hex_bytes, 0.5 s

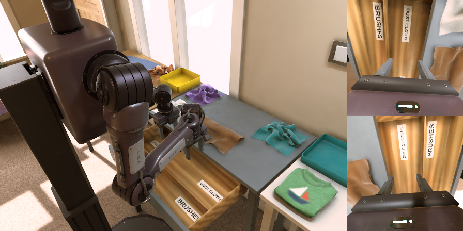R 13 756 754, 0 100 0, -79 0 -62, 62. L -97 755 897, 0 100 0, 79 0 61, 70. Base. Camera 1613, -6 59 80, 100 10 0

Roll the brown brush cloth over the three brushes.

8007FA80A7FD8008006F08008067FE8008008005D3B63800800
